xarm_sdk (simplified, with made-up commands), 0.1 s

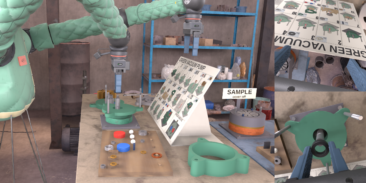R 566 -189 145, 0 0 -100, -6 100 0, 32. L 872 -147 297, 0 0 -100, 0 100 0, 110. Camera 508 -1324 389, 12 97 -22, 99 -11 3
right.set_servo_cartesian([566.2, -188.9, 144.7, -179.8, -0.2, -176.7])
right.set_gripper_position(251)
left.set_servo_cartesian([872.5, -146.9, 297.4, 179.8, -0.1, -180.0])
left.set_gripper_position(850)

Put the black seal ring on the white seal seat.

right.set_servo_cartesian([566.0, -188.5, 127.9, -179.9, -0.1, -176.7])
right.set_gripper_position(213)
left.set_servo_cartesian([872.4, -146.7, 297.5, 179.9, 0.0, -180.0])
